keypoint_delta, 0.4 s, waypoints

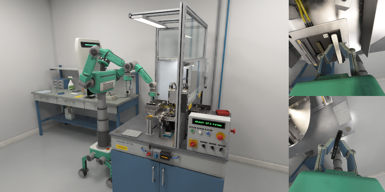R -157 351 1825, 8 98 -15, -87 0 -50, 14. L 97 578 2105, 1 100 0, -43 0 -90, 14. Base. Camera 781, 0 23 97, 100 0 0

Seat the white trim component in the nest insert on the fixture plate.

R500500500495500497505500503 L500501500494499487507499514 B500500500
